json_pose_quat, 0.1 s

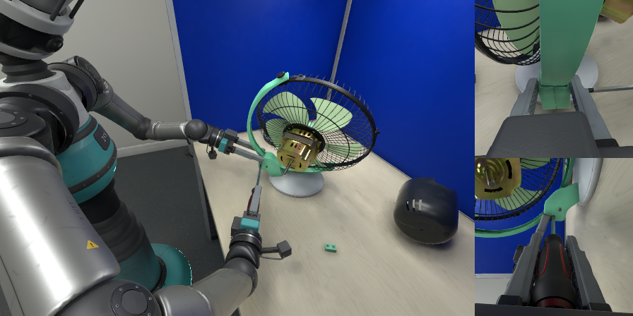R 422 -120 75, 50 86 -3, -8 1 -100, 30. L 496 38 90, 84 -43 -35, -46 -89 0, 38. Camera 256 -515 507, 22 78 -58, 95 -30 -3
{"right": {"position": [0.422, -0.120, 0.075], "rotation": [0.678, -0.686, 0.212, -0.156], "gripper": 0.030}, "left": {"position": [0.496, 0.038, 0.090], "rotation": [0.132, 0.798, -0.194, 0.555], "gripper": 0.038}}

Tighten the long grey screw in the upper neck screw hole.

{"right": {"position": [0.422, -0.118, 0.077], "rotation": [0.621, -0.711, 0.023, -0.329], "gripper": 0.000}, "left": {"position": [0.493, 0.035, 0.090], "rotation": [0.136, 0.797, -0.195, 0.555], "gripper": 0.026}}
